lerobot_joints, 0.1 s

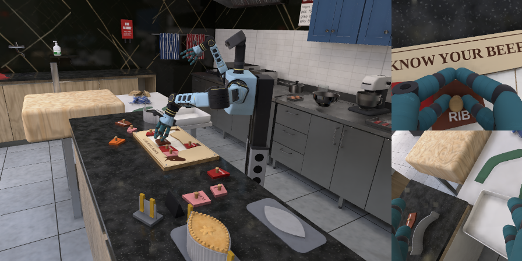R joints -5 79 66 118 83 -100 143, 397 -466 406, 80 -8 -60, -41 -80 -44, 112, tips 19 -66 131, 19 66 131, -19 66 131, -19 -66 131. L joints 108 70 -118 121 -118 72 -11, 490 316 63, 41 19 -89, 37 -93 -2, 0, tips 19 6 130, 19 -8 130, -19 -13 131, -19 13 131. Torso joints 786. Base. Camera 258 1689 612, 2 -94 -34, -100 -4 3
{"right_j1.pos": -5.0, "right_j2.pos": 78.6, "right_j3.pos": 65.7, "right_j4.pos": 117.6, "right_j5.pos": 83.3, "right_j6.pos": -100.3, "right_j7.pos": 143.0, "right_grip.pos": 100, "right_thumb_x.pos": 18.6, "right_thumb_y.pos": -65.8, "right_thumb_z.pos": 131.2, "right_index_x.pos": 18.6, "right_index_y.pos": 65.7, "right_index_z.pos": 131.2, "right_middle_x.pos": -18.6, "right_middle_y.pos": 65.7, "right_middle_z.pos": 131.2, "right_ring_x.pos": -18.6, "right_ring_y.pos": -65.7, "right_ring_z.pos": 131.2, "left_j1.pos": 107.9, "left_j2.pos": 69.8, "left_j3.pos": -118.0, "left_j4.pos": 121.3, "left_j5.pos": -117.6, "left_j6.pos": 71.7, "left_j7.pos": -11.2, "left_grip.pos": 0, "left_thumb_x.pos": 18.6, "left_thumb_y.pos": 5.5, "left_thumb_z.pos": 130.4, "left_index_x.pos": 18.6, "left_index_y.pos": -7.7, "left_index_z.pos": 130.3, "left_middle_x.pos": -18.6, "left_middle_y.pos": -13.5, "left_middle_z.pos": 131.1, "left_ring_x.pos": -18.6, "left_ring_y.pos": 13.0, "left_ring_z.pos": 130.8, "t1.pos": 786.1, "forward.pos": 0.0, "left.pos": 0.0, "turn_left.pos": 0.0}

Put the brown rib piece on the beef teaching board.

{"right_j1.pos": -5.1, "right_j2.pos": 78.1, "right_j3.pos": 65.7, "right_j4.pos": 118.0, "right_j5.pos": 83.1, "right_j6.pos": -100.3, "right_j7.pos": 143.0, "right_grip.pos": 100, "right_thumb_x.pos": 18.6, "right_thumb_y.pos": -65.8, "right_thumb_z.pos": 131.2, "right_index_x.pos": 18.6, "right_index_y.pos": 65.7, "right_index_z.pos": 131.2, "right_middle_x.pos": -18.6, "right_middle_y.pos": 65.7, "right_middle_z.pos": 131.2, "right_ring_x.pos": -18.6, "right_ring_y.pos": -65.7, "right_ring_z.pos": 131.2, "left_j1.pos": 107.5, "left_j2.pos": 68.8, "left_j3.pos": -119.4, "left_j4.pos": 120.3, "left_j5.pos": -117.9, "left_j6.pos": 70.8, "left_j7.pos": -10.0, "left_grip.pos": 0, "left_thumb_x.pos": 18.6, "left_thumb_y.pos": 3.6, "left_thumb_z.pos": 129.6, "left_index_x.pos": 18.6, "left_index_y.pos": -3.9, "left_index_z.pos": 128.6, "left_middle_x.pos": -18.6, "left_middle_y.pos": -8.9, "left_middle_z.pos": 129.7, "left_ring_x.pos": -18.6, "left_ring_y.pos": 7.9, "left_ring_z.pos": 128.9, "t1.pos": 788.4, "forward.pos": 0.0, "left.pos": -0.1, "turn_left.pos": 0.0}
